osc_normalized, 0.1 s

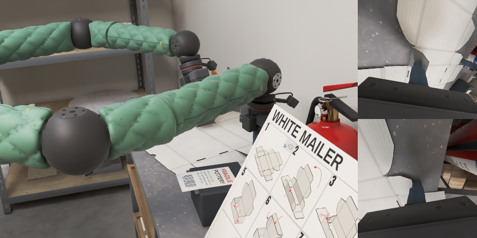R 977 -249 813, -3 8 -100, 29 -95 -9, 0. L 897 8 852, 12 -39 -91, 27 -87 41, 0. Base. Camera 601 -1273 1331, 16 92 -36, 98 -19 -7

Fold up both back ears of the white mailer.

[0.000, -0.004, -0.001, 0.000, 0.000, 0.000, 1.00, 0.017, -0.063, -0.043, 0.014, 0.000, 0.000, 0.99, 0.000, 0.000, 0.000]
